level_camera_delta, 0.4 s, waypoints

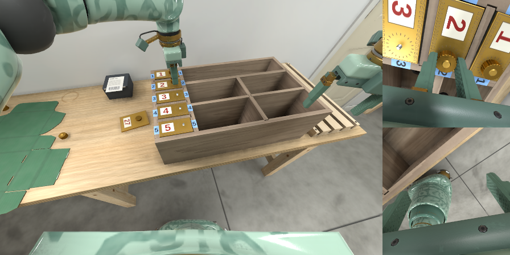R 373 261 255, -1 100 0, 98 1 -21, 110. L -63 308 445, 1 100 -1, -23 1 97, 27. Base. Head 0 54. Camera 499, 0 81 58, 100 0 0

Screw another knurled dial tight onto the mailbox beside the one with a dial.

R500500500 L500505500500555500474 B500500500
